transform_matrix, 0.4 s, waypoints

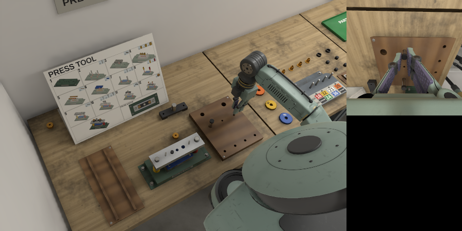R 496 -348 934, -1 0 -100, -99 16 1, 13. Base. Camera 135 382 1931, 40 -41 -82, -65 -76 6
matrix: -0.158 -0.988 -0.006 0.496 -0.988 0.157 0.004 -0.348 -0.003 0.006 -1.000 0.934; gripper: 0.013
base: 0.000 0.000 0.000

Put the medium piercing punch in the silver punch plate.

matrix: -0.158 -0.988 -0.005 0.497 -0.988 0.158 0.005 -0.344 -0.004 0.006 -1.000 0.962; gripper: 0.000
